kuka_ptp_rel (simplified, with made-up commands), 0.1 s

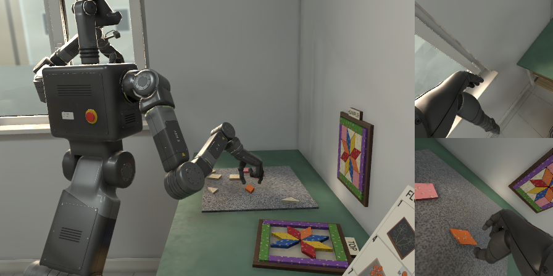R joints -23 26 23 126 -1 -93 61, 255 -487 58, -1 -1 -100, 36 -93 1, 28, tips 15 17 124, 15 76 125, 6 43 74, -10 40 66, -22 39 59. L joints 103 50 -57 119 83 -109 64, 387 200 478, 0 0 -100, -100 0 0, 96, tips 15 12 123, 21 -106 124, 4 -106 125, -13 -107 122, -28 -104 102. Torso joints 366. Base. Camera -929 -822 527, 89 39 -23, 39 -92 -4

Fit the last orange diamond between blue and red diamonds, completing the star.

R: PTP_REL {A1 0.03, A2 0.08, A3 -0.71, A4 -0.62, A5 -0.19, A6 0.64, A7 -0.04}
R: GRIP(27.7)
